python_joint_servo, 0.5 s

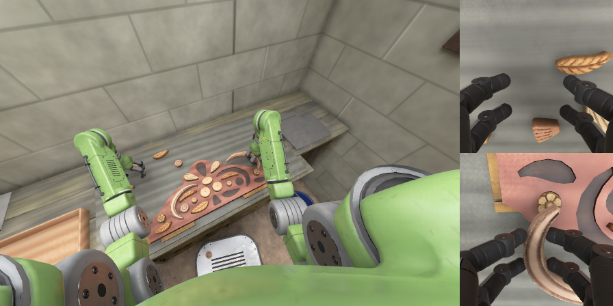R joints 4 -26 79 61 118 149 9, 459 -226 94, 1 -1 -100, -26 97 -1, 17, tips 18 -16 146, 18 17 146, -18 18 146, -18 -19 146. L joints 21 -1 58 55 122 146 21, 505 357 75, -1 -1 -100, -18 98 -1, 54, tips 19 35 146, 18 -35 146, -18 -35 147, -18 35 147. Torso joints 713. Base. Camera 103 -15 728, 55 -12 -83, -21 -98 0
right.servo_j([0.073, -0.453, 1.375, 1.067, 2.064, 2.609, 0.166])
right.gripper.move(0.017)
right.move_thumb(0.018, -0.016, 0.146)
right.move_index(0.018, 0.017, 0.146)
right.move_middle(-0.018, 0.018, 0.146)
right.move_ring(-0.018, -0.019, 0.146)
left.servo_j([0.364, -0.019, 1.012, 0.951, 2.124, 2.552, 0.369])
left.gripper.move(0.054)
left.move_thumb(0.019, 0.035, 0.146)
left.move_index(0.018, -0.035, 0.146)
left.move_middle(-0.018, -0.035, 0.147)
left.move_ring(-0.018, 0.035, 0.147)
torso.move(0.713)
base.move(0.000, 0.000, 0.000)

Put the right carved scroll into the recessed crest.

right.servo_j([-0.075, -0.637, 1.358, 1.274, 2.043, 2.646, 0.335])
right.gripper.move(0.003)
right.move_thumb(0.018, -0.008, 0.142)
right.move_index(0.018, 0.003, 0.140)
right.move_middle(-0.018, 0.003, 0.141)
right.move_ring(-0.018, -0.003, 0.141)
left.servo_j([0.516, 0.416, 0.648, 0.783, 2.283, 2.326, 0.886])
left.move_index(0.018, -0.035, 0.147)
left.move_ring(-0.018, 0.034, 0.147)
